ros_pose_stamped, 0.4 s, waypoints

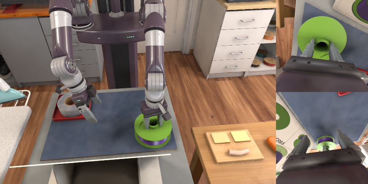R 581 -99 156, 4 31 -95, -100 9 -1, 94. L 606 134 78, 0 0 -100, 20 -98 0, 48. Base. Camera 1146 39 755, -74 5 -67, 8 100 -2
right_pose: {position: {x: 0.5808, y: -0.0990, z: 0.1555}, orientation: {x: -0.667, y: 0.728, z: 0.104, w: 0.121}}
right_gripper: {position: 0.0936}
left_pose: {position: {x: 0.6059, y: 0.1337, z: 0.0783}, orientation: {x: -0.995, y: -0.102, z: -0.002, w: 0.000}}
left_gripper: {position: 0.0479}
base: {forward: 0.0000, left: 0.0000, turn_left: 0.000}

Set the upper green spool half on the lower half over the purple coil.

right_pose: {position: {x: 0.5809, y: -0.0990, z: 0.1554}, orientation: {x: -0.667, y: 0.728, z: 0.104, w: 0.120}}
left_pose: {position: {x: 0.6051, y: 0.1333, z: 0.0772}, orientation: {x: -0.998, y: -0.059, z: -0.002, w: 0.000}}
left_gripper: {position: 0.0680}
base: {forward: -0.0001, left: 0.0002, turn_left: 0.000}
